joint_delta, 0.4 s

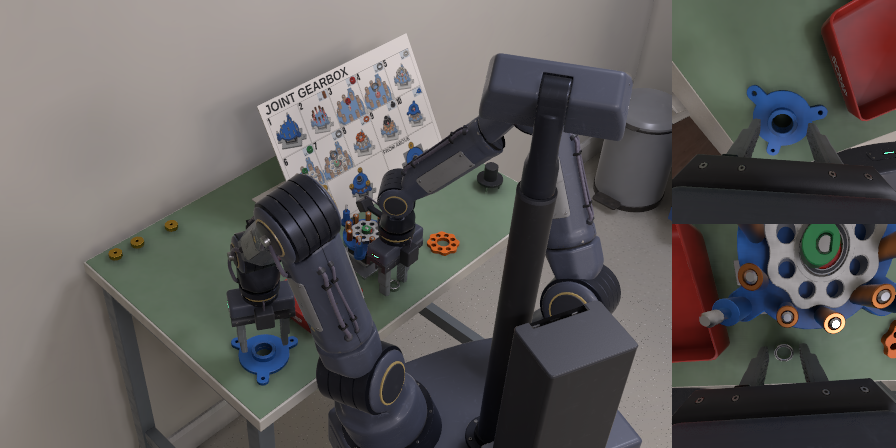R joints -32 38 3 112 -26 45 32, 359 -3 15, 0 0 -100, 40 -92 0, 41. L joints -55 6 -70 133 -20 42 -9, 291 286 41, 0 0 -100, -16 -99 0, 63. Torso joints 460. Base. Camera -775 595 1282, 69 -29 -66, -39 -92 0

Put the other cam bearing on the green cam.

R500499501499500502500460 B500500500
